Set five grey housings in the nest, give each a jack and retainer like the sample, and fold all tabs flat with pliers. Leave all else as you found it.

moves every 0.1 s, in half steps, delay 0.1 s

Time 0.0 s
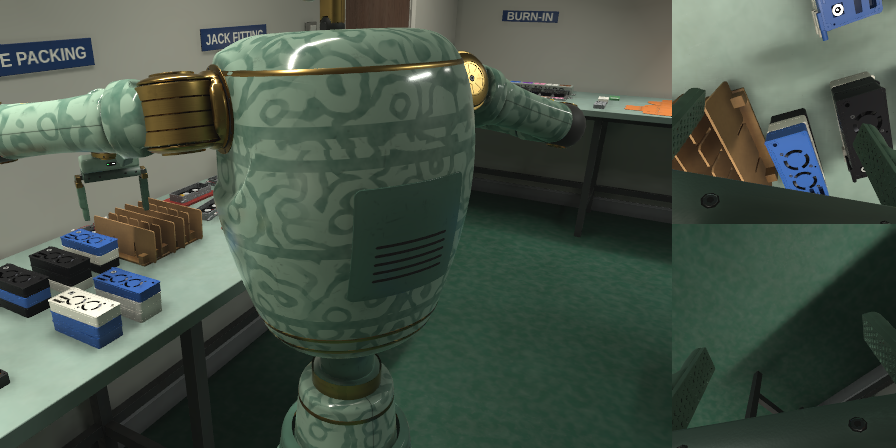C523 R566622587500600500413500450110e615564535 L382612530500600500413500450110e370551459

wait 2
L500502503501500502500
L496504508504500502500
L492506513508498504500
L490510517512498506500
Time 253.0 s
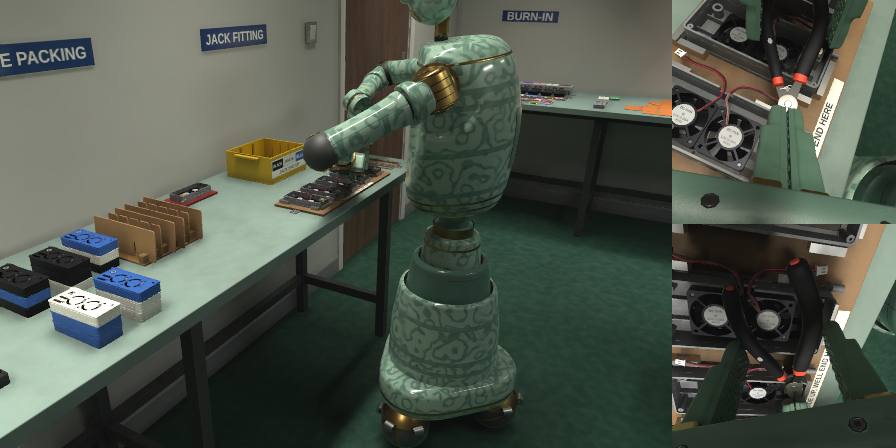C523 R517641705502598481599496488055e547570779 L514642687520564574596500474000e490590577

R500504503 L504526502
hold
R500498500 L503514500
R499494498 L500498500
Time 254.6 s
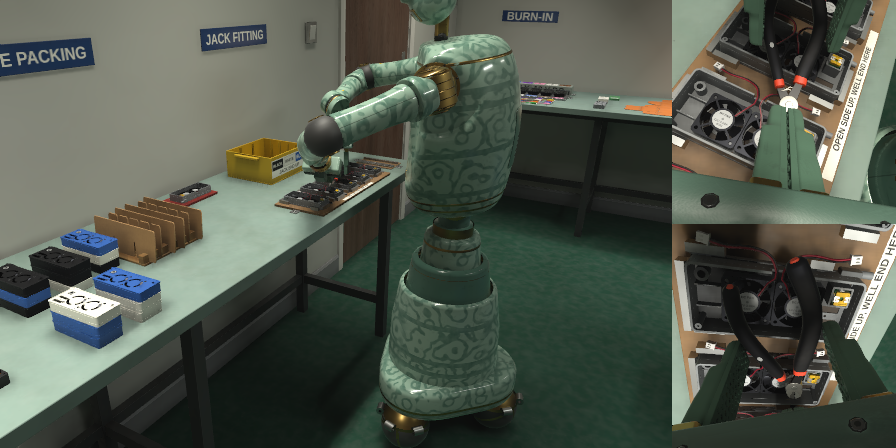C523 R499639685502598481599495488055e527571762 L495637667520564574597500474000e492576560

hold
hold
R510500500 L511504502
R518502501 L521508505
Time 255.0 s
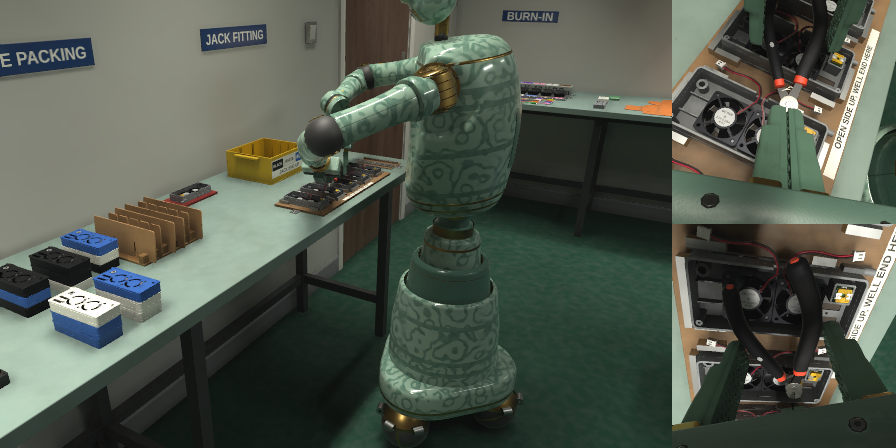C523 R499639685502598481599496488055e527571761 L495637667520565574597500474000e493576559

R522506503501500502500 L526512508
R521508505 L523514508
R514508502 L514518505
R504506499 L507520502
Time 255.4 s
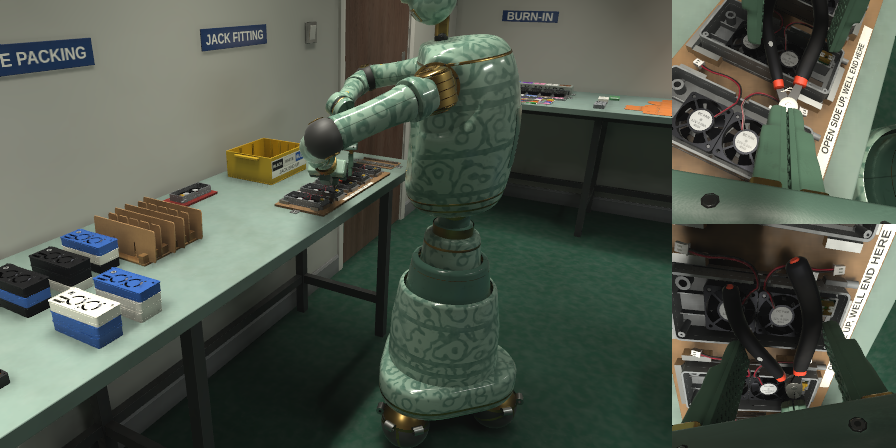C523 R503641685501598481599496488055e528572762 L500640669520565574597500474000e492578560

R500504500 L504522499
R498504501 L506526501
R498504504 L504526502
hold
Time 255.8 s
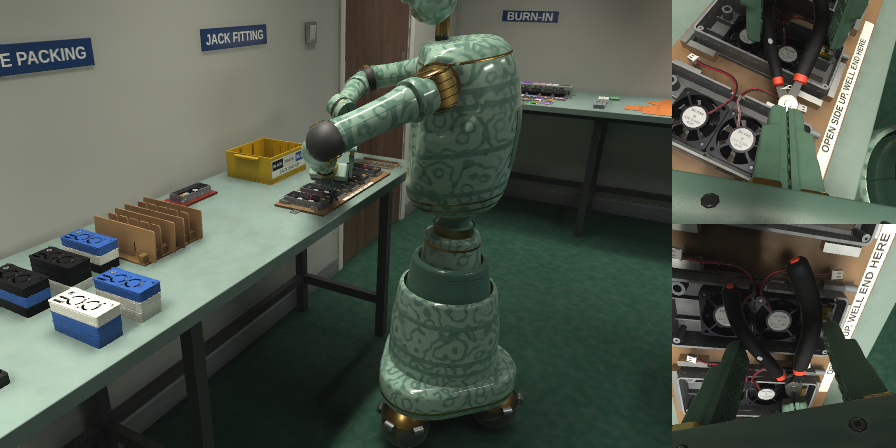C523 R504642685502598481599496487055e528573763 L501642669519563575597501474000e493580561

R498498501 L503512500
R499494498 L500500500
R500490497 L500492500496500498500
R503488498 L504488499
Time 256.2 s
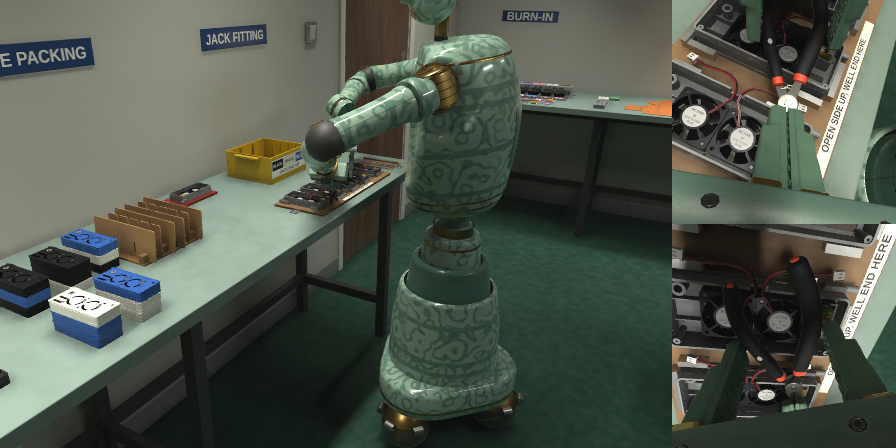C523 R504642686501598481599496488055e528573762 L500642669520564574597500474000e493580560

R512492496 L510492497
R516498495 L514498495
R512504496 L512506496
R506506498 L506514498
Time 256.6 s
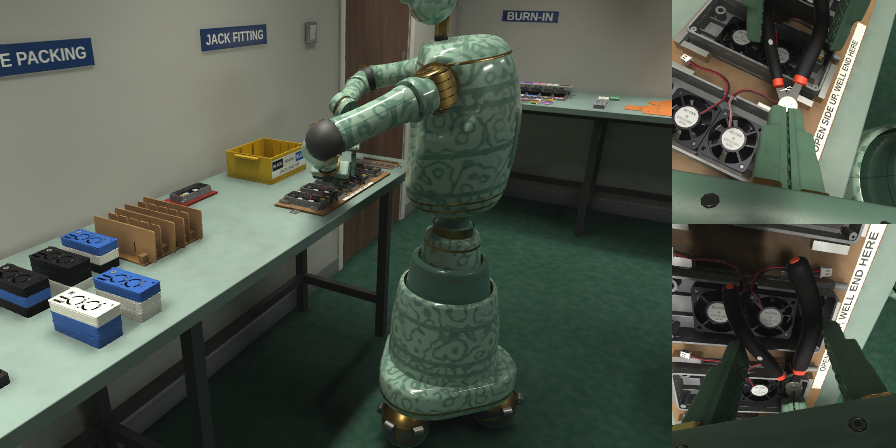C523 R506641685501598481599497488055e528573763 L502641668520564574597500474000e493579560

R500504500 L504520499
R498504501500498500500 L504526499
R500504503 L506526501
hold
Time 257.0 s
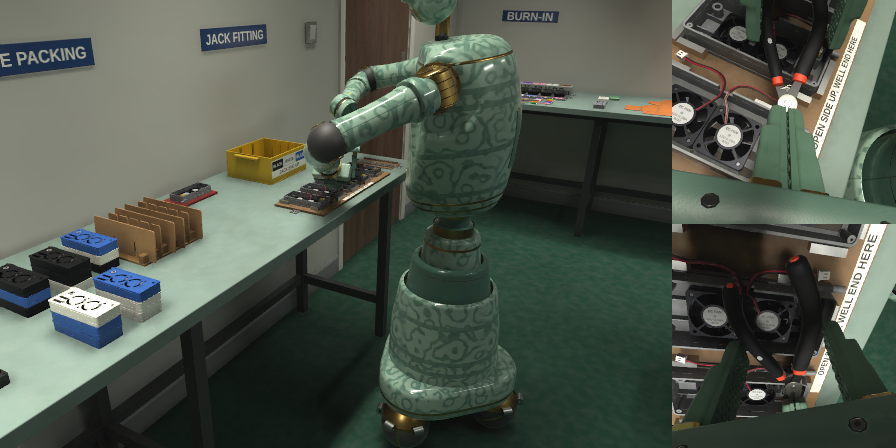C523 R506642685501598482599496488055e528573763 L503642668520563575597501474000e494580559

R498498501 L503512500
R499492498 L500498500
R500486497 L500484500
R499482496 L499472498
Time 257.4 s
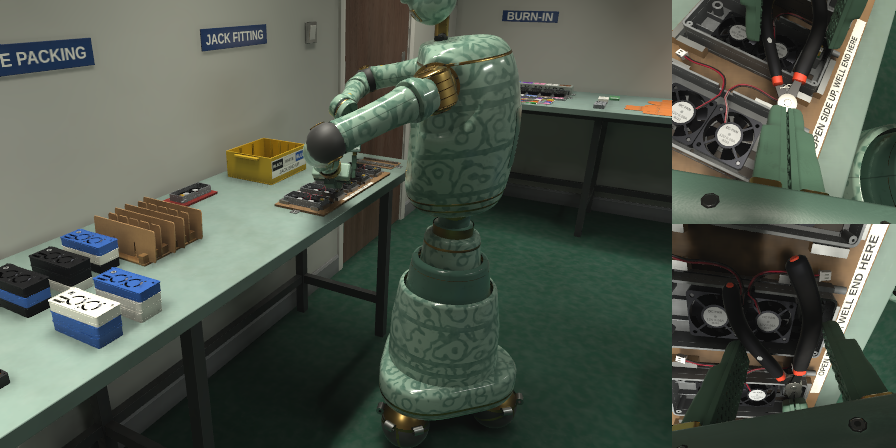C523 R506641685501598482599496488055e528574762 L503641668520564574597500474000e494580559

R493488490 L492478489e498478491
R482496479 L479490478
R464498462 L461498461
R452498449 L448498444
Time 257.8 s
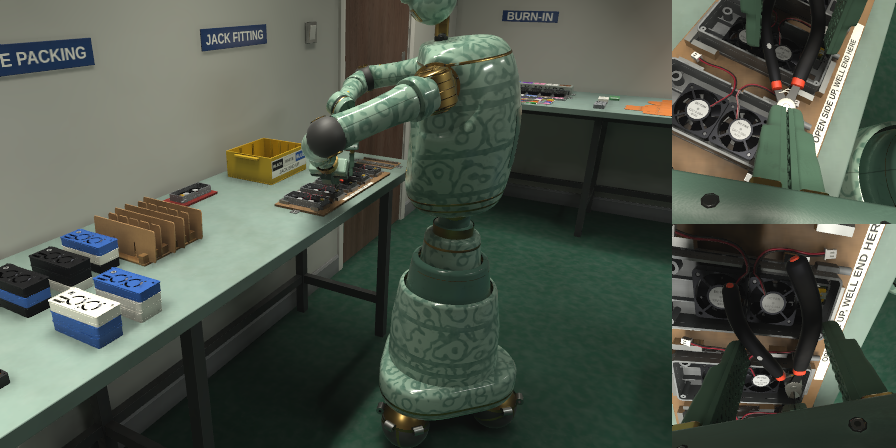C523 R503640681502598482599496488055e526573760 L500638664520565574597499474000e494576557

R446496441 L444496437
R447496442 L446496441
R458498457 L458498454
R473498473 L473500470
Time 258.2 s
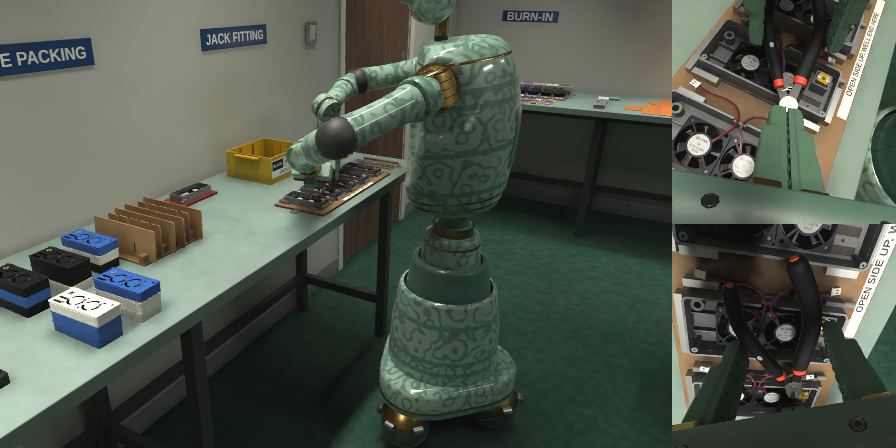C523 R492639669502598482599496488055e519573747 L488637652520564574597499474000e499575549

R488498487 L488500487498500501500
L498500497
hold
hold
R508502497 L509504498
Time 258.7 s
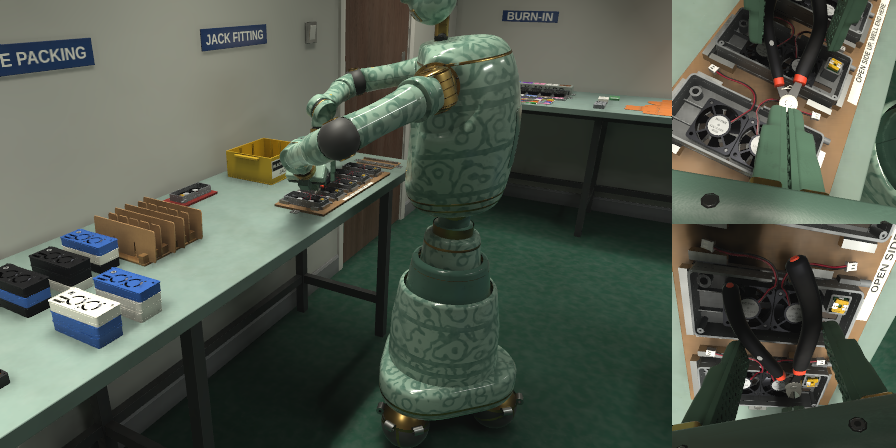C523 R489639667501598481599496488055e517573743 L485637649520565574597500474000e501575547

R514504495 L516508498
R517508492e498498497 L519512499
R517510492e496500495 L518516497
R509508496e499504496 L512518499
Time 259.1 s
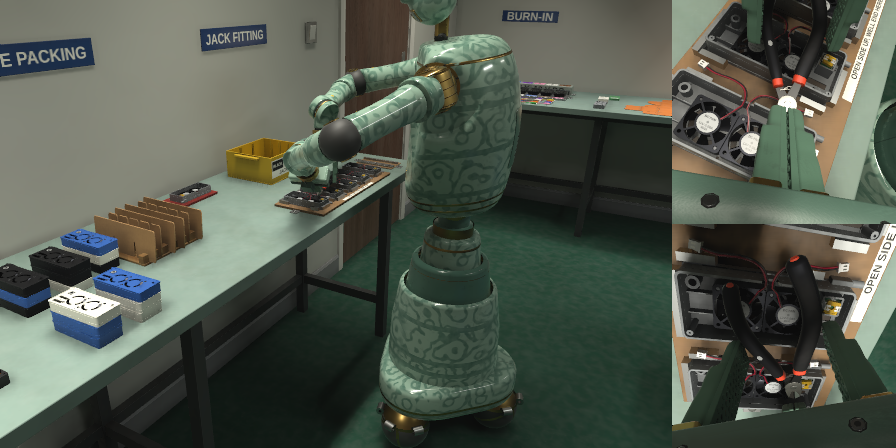C523 R491640666501598481599496488055e517573743 L488639649520565574597500474000e501575546

R504506499 L506520501
R501504502 L504520502
R500504503 L506522501499500498500
L506526501
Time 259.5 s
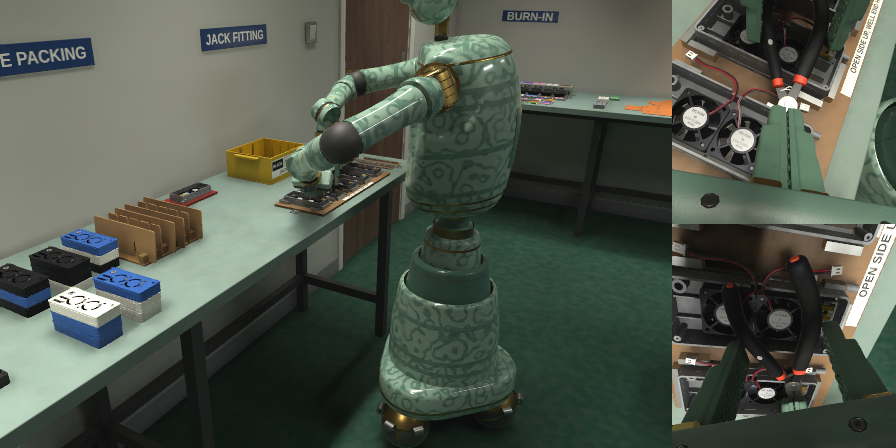C523 R492642665501598481599497488055e517574743 L489642649520564574597500474000e502577546

hold
L504514499
R500494500 L502502499
R502490499 L502496499
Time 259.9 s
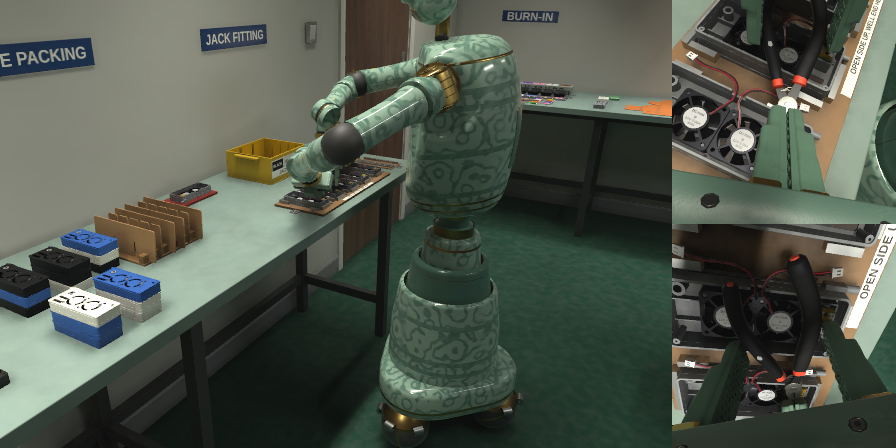C523 R492642665501598481599496488055e517575743 L489642649520563575597500474000e502577546

R505490496 L504492499
R511492494 L510490497
R515494494 L514494495
R512500496 L512504496
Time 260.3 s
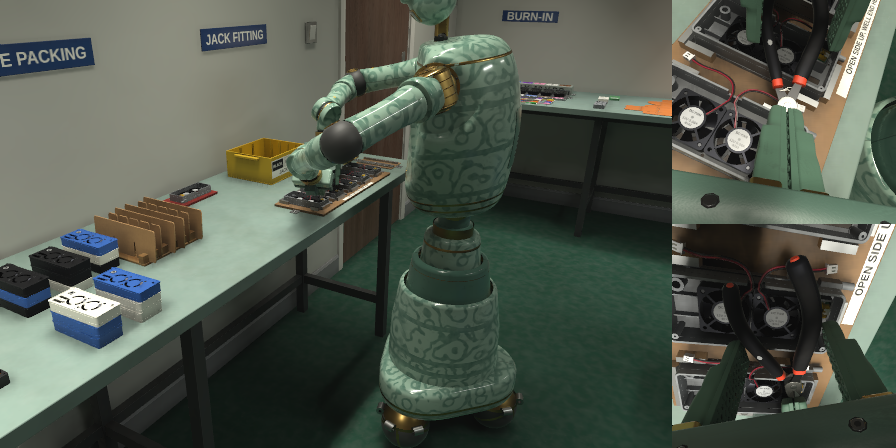C523 R493641665501598481599496488055e517574743 L490641649521564574597499474000e502576546

R504504499 L506512498
R501506502 L506520501
R500504503 L506524501
R500504503 L506524501
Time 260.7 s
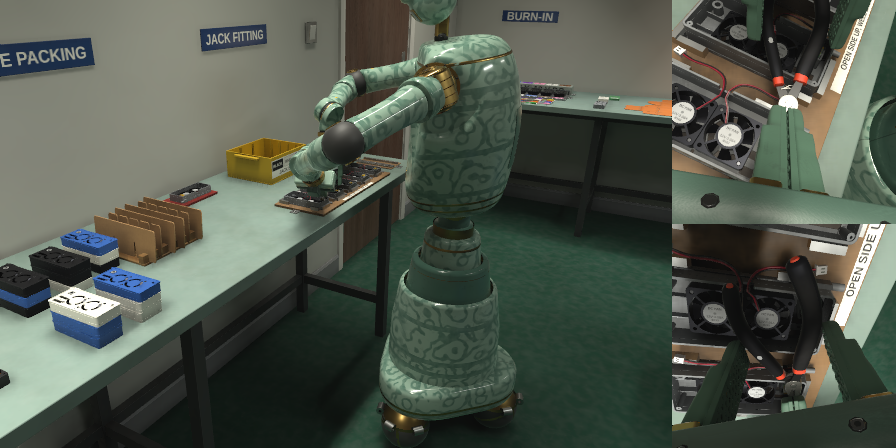C523 R495641664501598482599496488055e517574743 L491642648520564574597499474000e503577545

R497504502 L506524501
R498498501 L503512500
R499492498 L500498500
R500486497 L500482500
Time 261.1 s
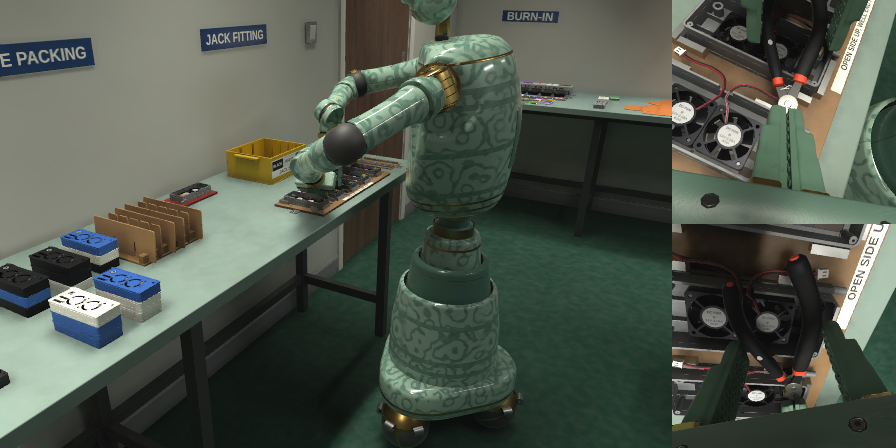C523 R495642665502598481599496488055e517575743 L491642648520563575597500474000e503577545

R502482499 L498470501
R498486504 L493474500
R488494511 L486482498e494486502
R480498517 L477482499
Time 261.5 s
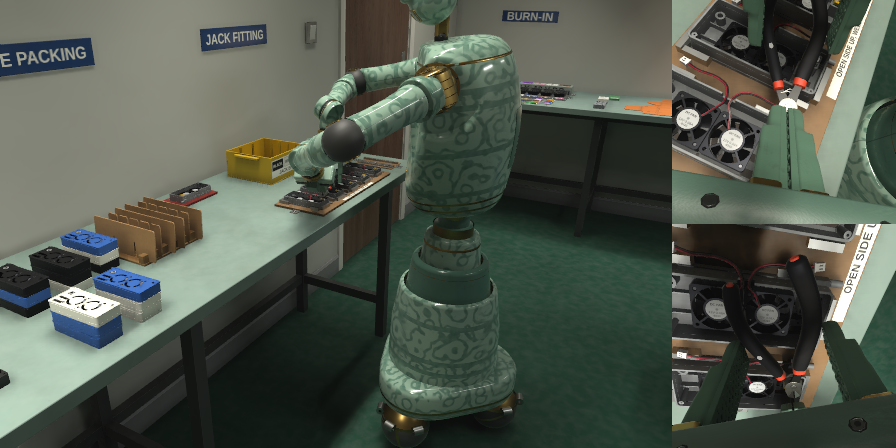C523 R494639665501598481599496488055e517573743 L491638648521565574597499474000e503575544

R478498521 L473480500
R481496519 L476482501
R485498514 L483486500
hold
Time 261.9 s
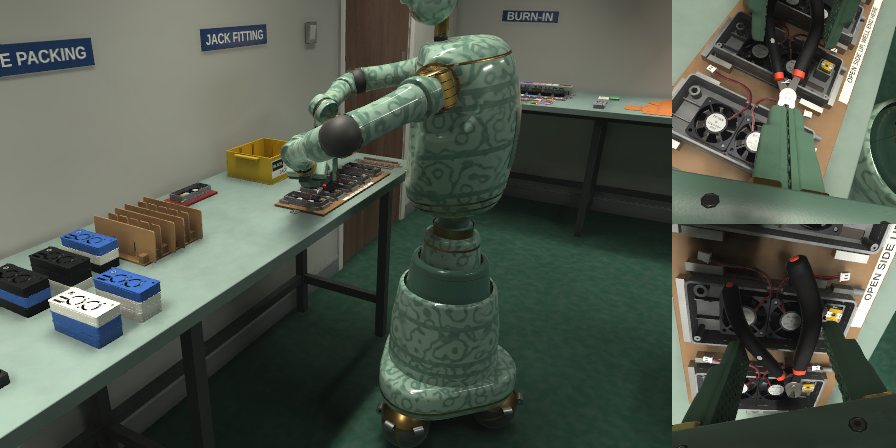C523 R490639669502598481599496488055e517572745 L485634648521565573597499474000e501573545

hold
R503498500 L500500500
hold
R501498502500498500500 L500498497
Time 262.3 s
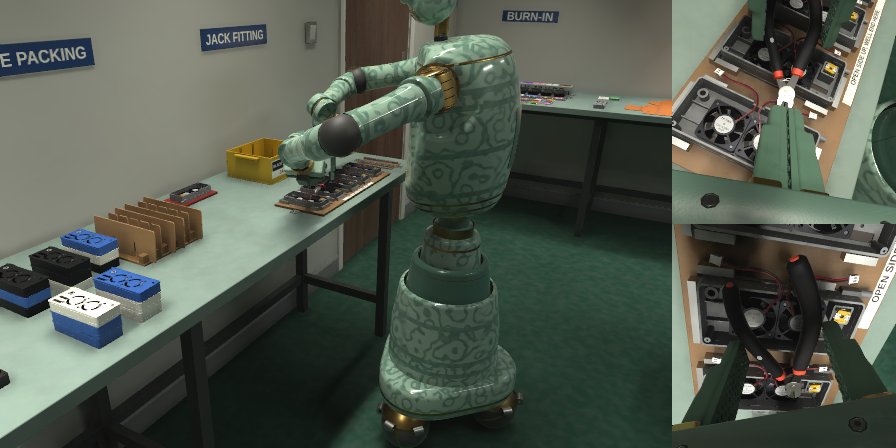C523 R489639669501598481599496488055e517572745 L484633648521565573597499474000e501572545

R500494507500490500500 L495490484494500502500
R499486516500478500500 L488478464488500504500
R501478529498462501500 L480464435478500507500
R501472539496448501500 L470452410469500508500
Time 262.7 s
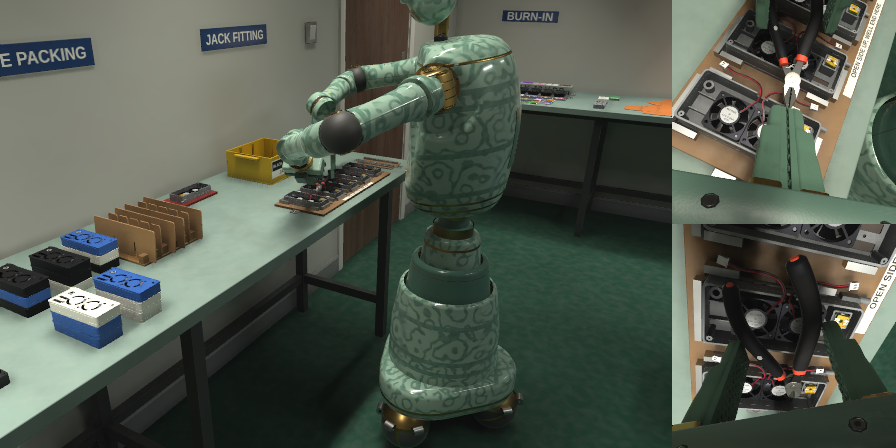C523 R489638671503598482600496496055e517571747 L483631644520568571597499474000e502570544

R502470546496440501500 L466450393463500507500
R499470548496438501500 L464454387462500509500
R499472548496436498500 L461458384460500510500
R501474549496436498500 L461460384458500511500e521462485
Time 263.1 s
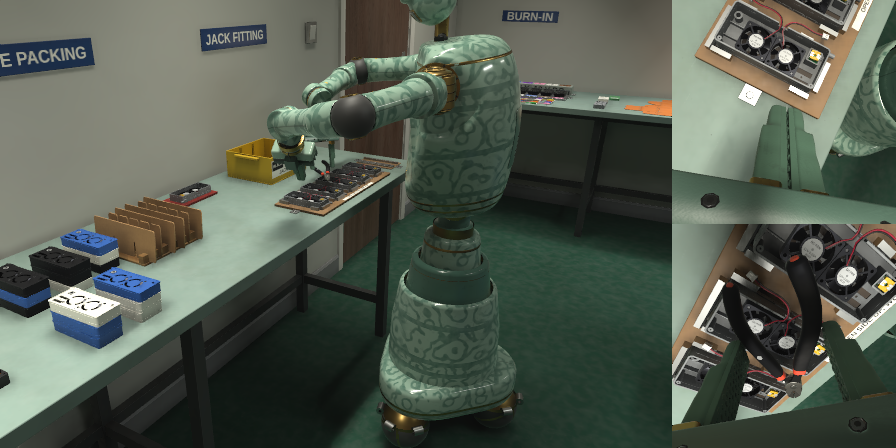C523 R489632681510598481593498538055e520564753 L475621623514584552597499475000e509560536

R500476550496436498500 L462460381457500509500
R500476550496436498500 L462460381457500509500
R500476550498436497500 L462466381457500509500
R500476550498436497500 L463472386460500510500
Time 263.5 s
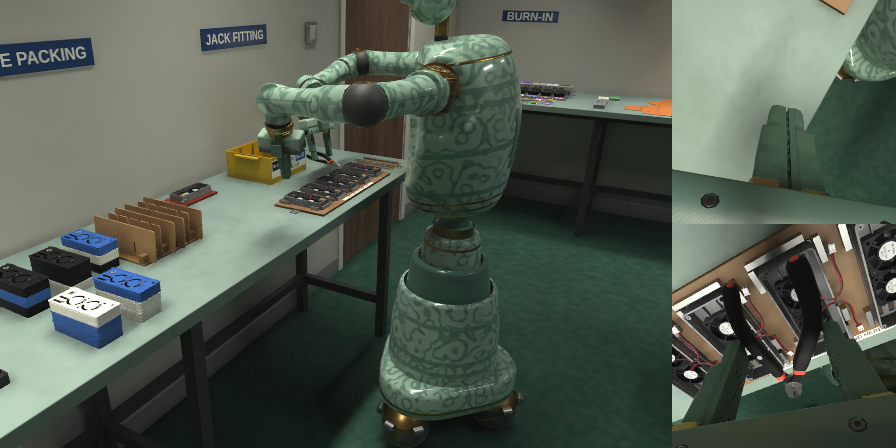C523 R489627691520597485565499576055e521557756 L467613598507597525597500475000e514553533

R499478553498436497500 L469482408467500509500
R499480553498436497500 L480488440476500505500
R498482551499436496500 L492494469
R499486548499440496500
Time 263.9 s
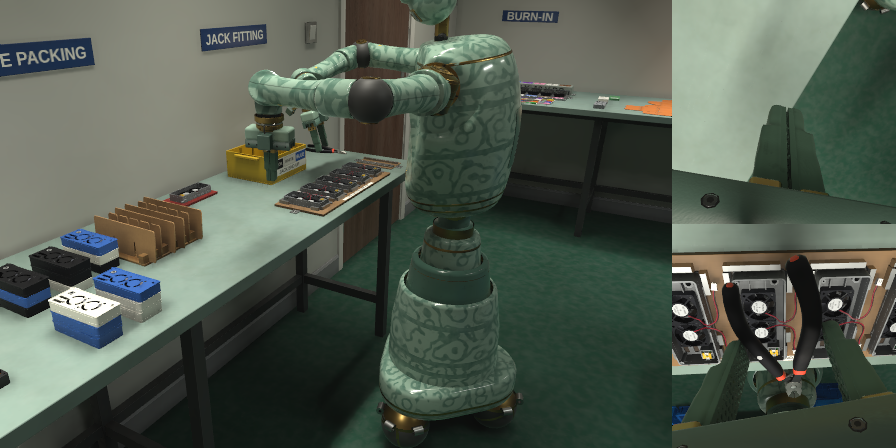C523 R489622703528596494522500597055e522551757 L460608579500600502597500475000e516551531

R500490537500454497500 L500500497498500501500
R501494524500470497500
R500496513500484497500
R500498503500494500500
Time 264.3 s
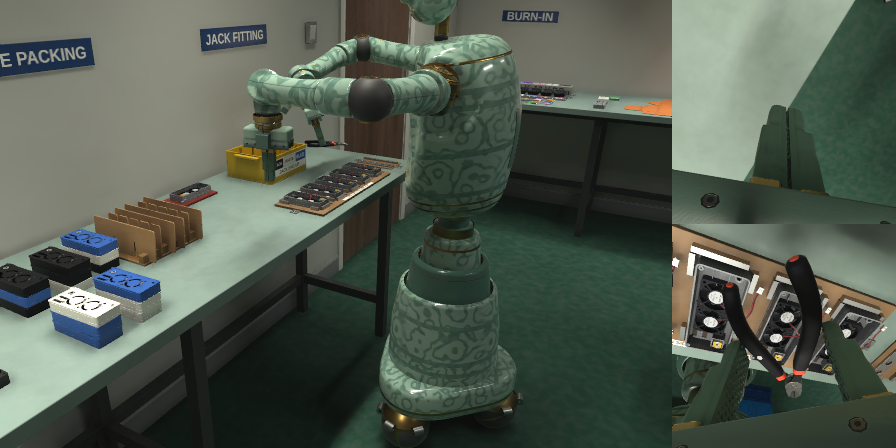C523 R488620711531595504487500599055e523546756 L459608577500600500597500475000e516551531

hold
hold
B500501501
B502504505
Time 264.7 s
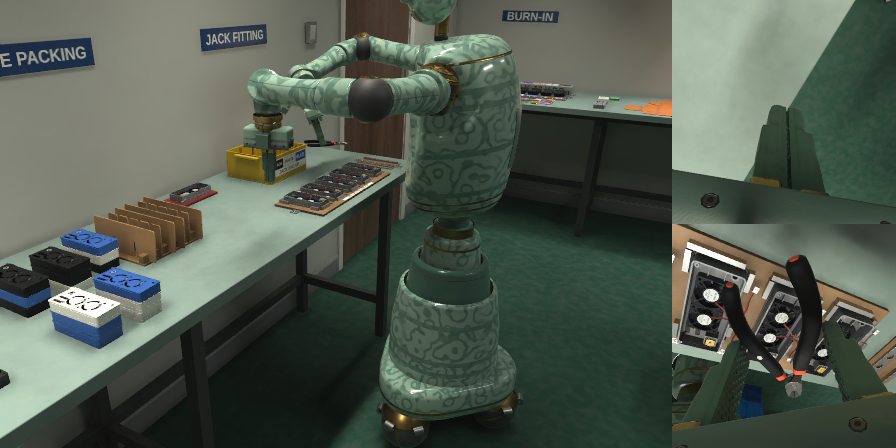C523 R488620711531595505485500599055e522546756 L459608577500600500597500475000e516551531

B506511514
B510519525
B514526535
B516532543
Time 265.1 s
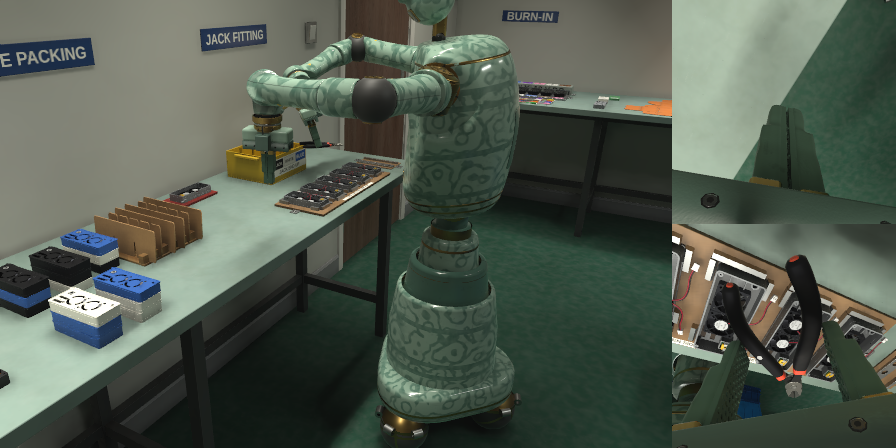C523 R483620704530595505481500598055e515546750 L459608569500600500598500479000e517551525

B518538550
B520542555
B521544558
B522546559
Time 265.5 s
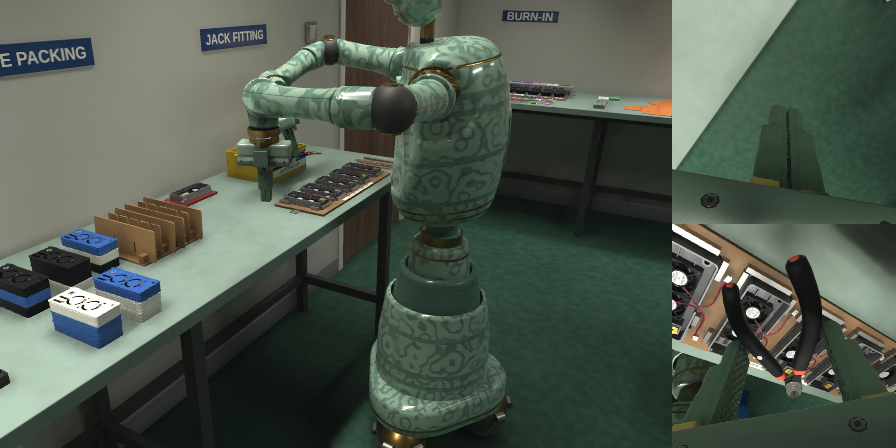C523 R465620673529595510467500594055e490546724 L462608536500600500600500494000e526551501

B522546559
B521544558
B519541553
B518537548
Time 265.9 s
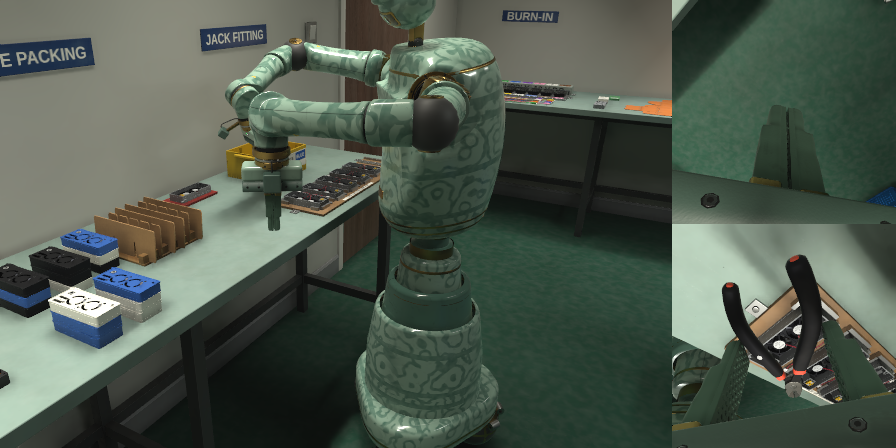C523 R450620633527595515451500587055e466546688 L471608498500600500599500511000e540551475

B515530540
B512523532
B508516521
B504509511
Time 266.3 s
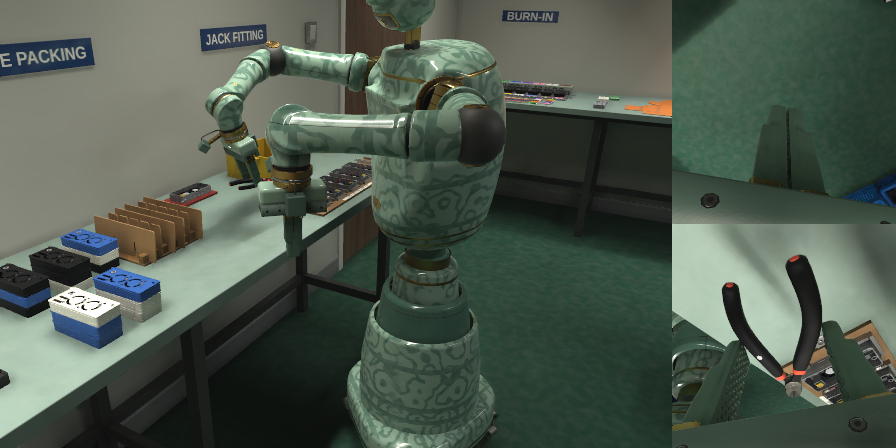C523 R444620604525595519440500580055e453546660 L481608472500600500597500524000e553551458

hold
hold
hold
hold
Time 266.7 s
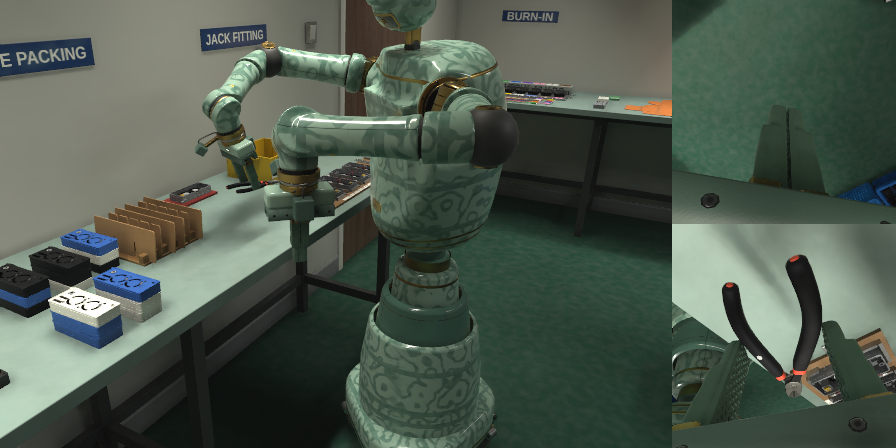C523 R443620599524595519439500579055e452546655 L483608469500600500597500525000e555551456

hold
hold
hold
R506512505499498498500
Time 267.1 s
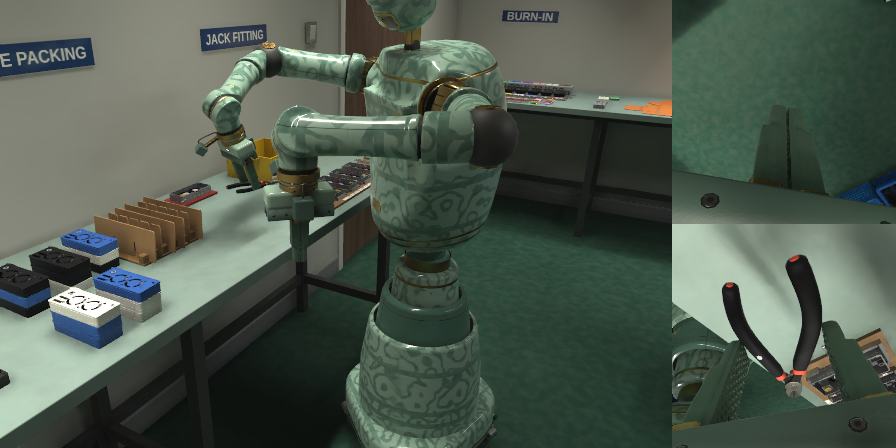C523 R443620599524595519439500579055e452546655 L483608468500600500597500525000e555551456

R510530510499496496500
R511556512499494496500
R508578511
R505584506499498498500
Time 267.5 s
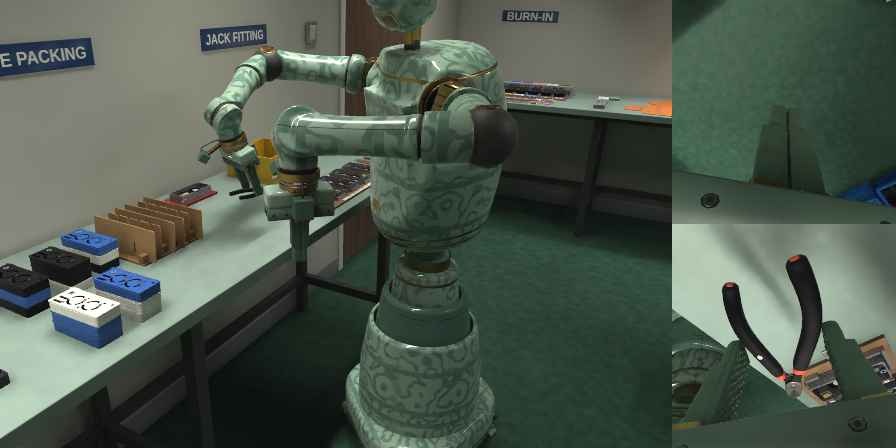C523 R445627601526595519437502577055e451550656 L483608469500600500597500525000e555551456

R502582503
R500568500
R500552500
R502538499
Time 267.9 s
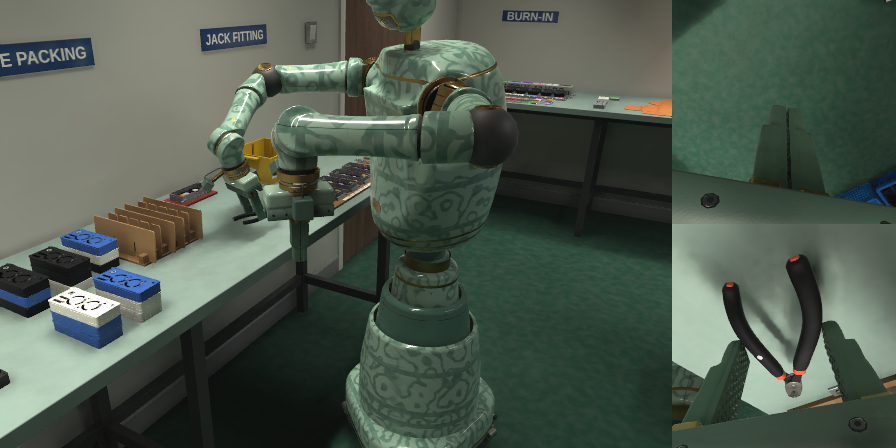C523 R446644602527594519436503577055e451560654 L483608469500600500597500525000e555551456

R501528502
R501516502
R500508500
hold
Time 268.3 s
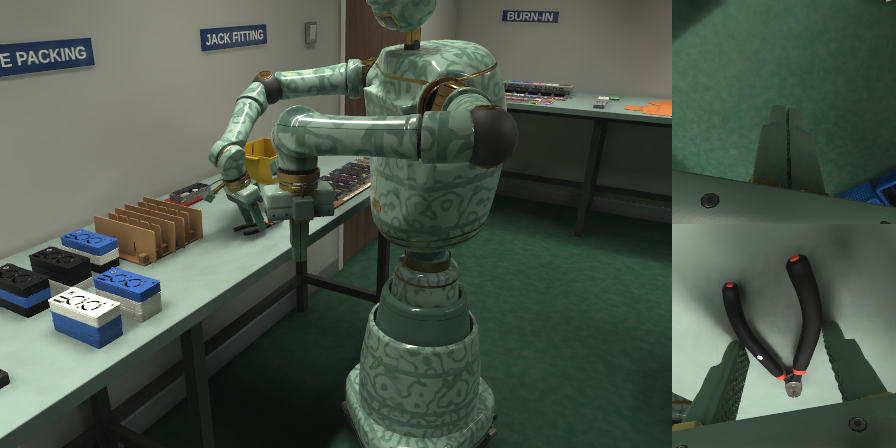C523 R446651602527594519436503577055e451565653 L483608468500600500597500525000e555551456

hold
hold
R501498502500500500540
R501500502500500500540
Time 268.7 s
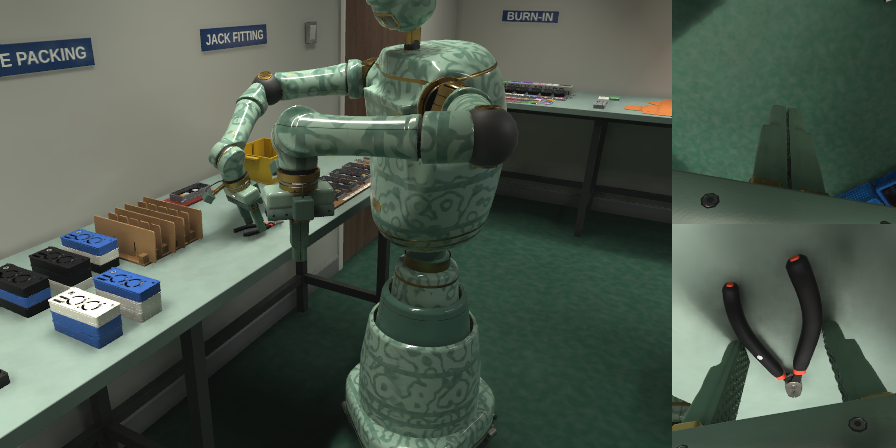C523 R446651602527594519436503577055e451565653 L483608469500600500597500525000e555551456

R500500500500500500540
hold
hold
hold
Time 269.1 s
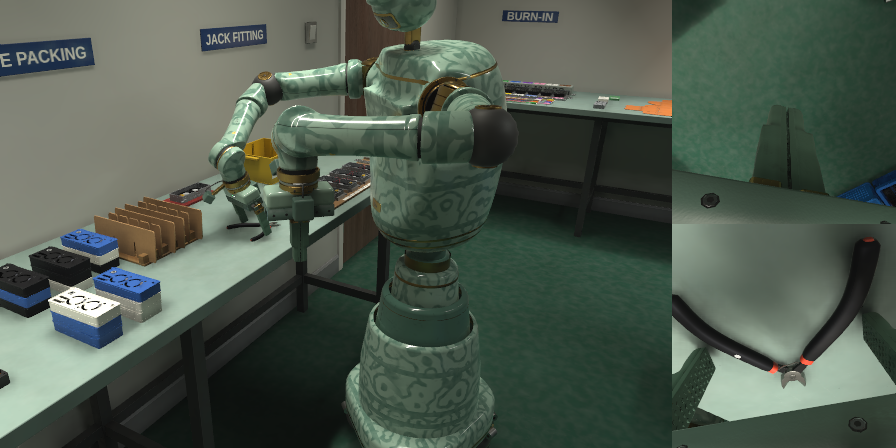C523 R446651602527594519436503577109e451565653 L483608469500600500597500525000e555551456

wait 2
R503490500
R503478500
R500462500
R501446502
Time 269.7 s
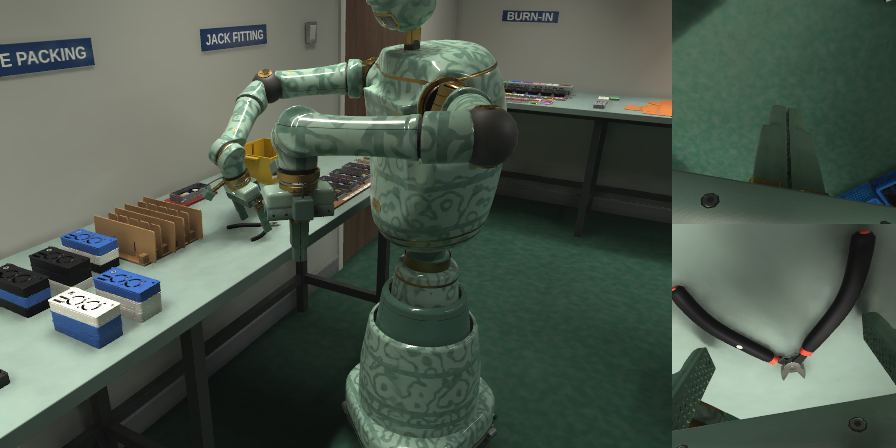C523 R446648602527594519436503577109e451564653 L483608469500600500597500525000e555551456

R501424502
R503406500
R502398499
R503404500
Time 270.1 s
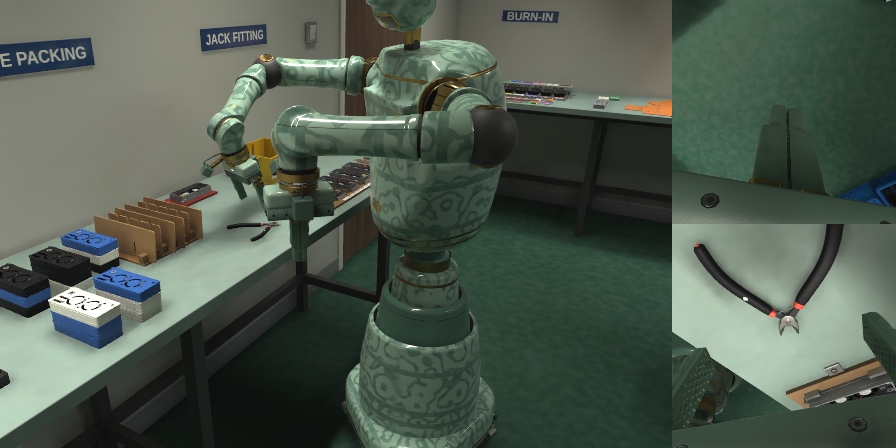C523 R446631602526595519436503577109e451554656 L483608469500600500597500525000e555551456

R501424502
R501448502
R500474500
hold
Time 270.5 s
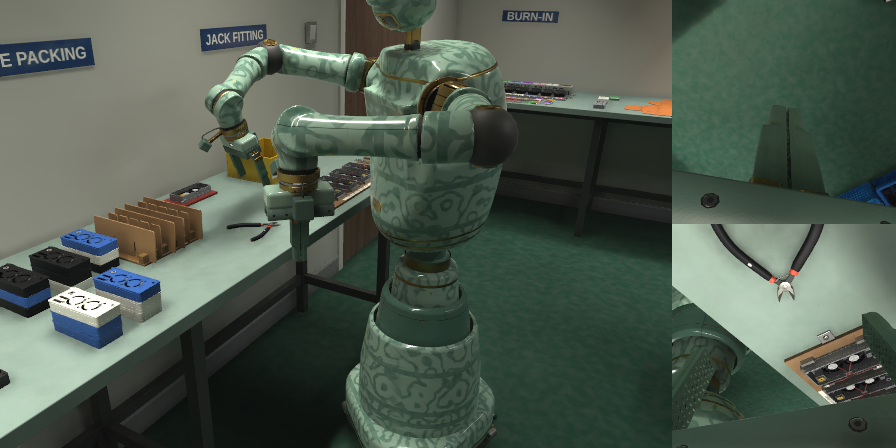C523 R446616602527595519436503577109e452544658 L483608469500600500597500525000e555551456

hold
hold
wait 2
L500500500500500500540
L501500502500500500540
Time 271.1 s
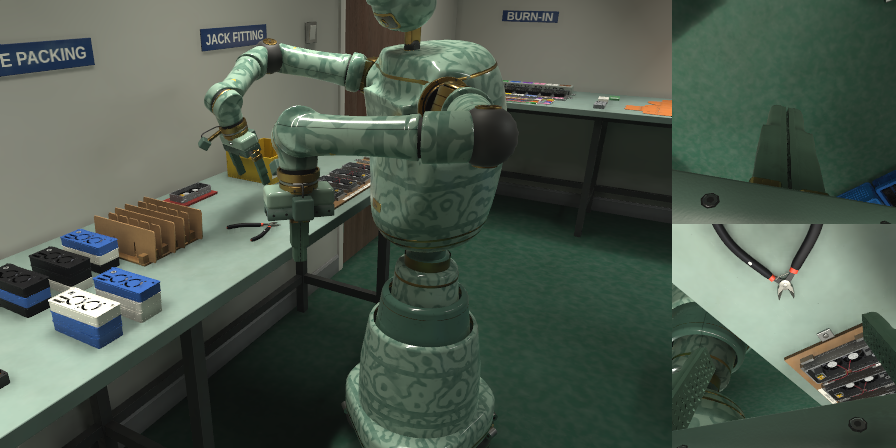C523 R446616602527594519436503577109e452543658 L483608469500600500597500525000e555551456

L501498502500500500540
L502498499500500500540
L500498500500500500540
L501500502500500500535
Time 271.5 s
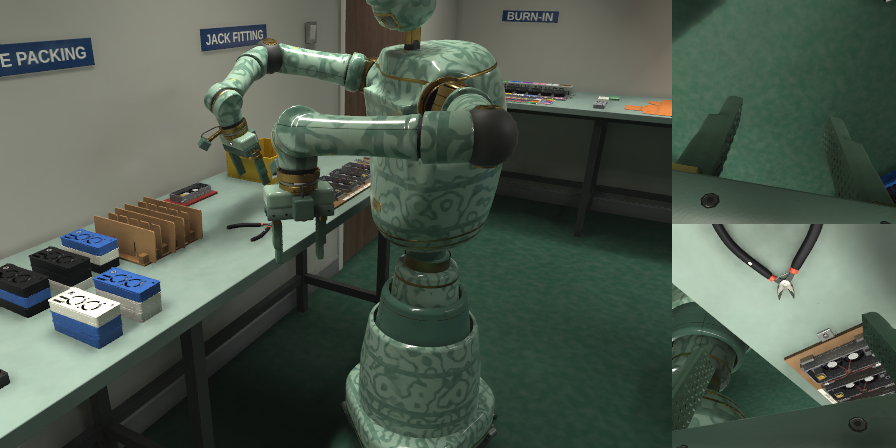C523 R446616602527594519436503577109e452543658 L483608468500600500597500525075e555551456

hold
hold
hold
hold
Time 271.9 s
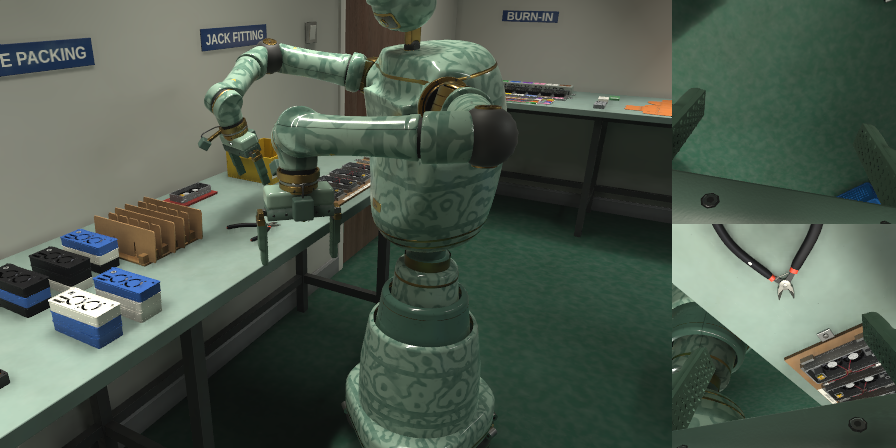C523 R446616602527594519436503577109e452543658 L483608469500600500597500525110e555551456

hold
hold
hold
hold
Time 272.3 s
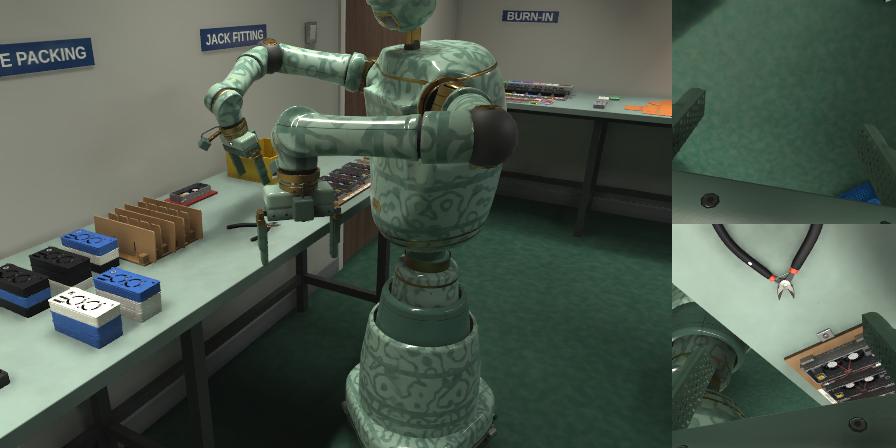C523 R446616602527594519436503577109e452543658 L483608469500600500597500525110e555551456

hold
hold
hold
hold
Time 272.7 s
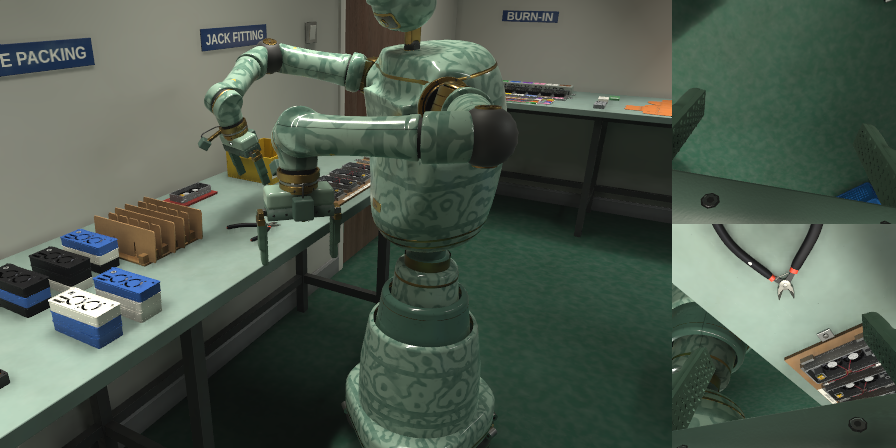C523 R446616602527594519436503577109e452543658 L483608469500600500597500525110e555551456

done
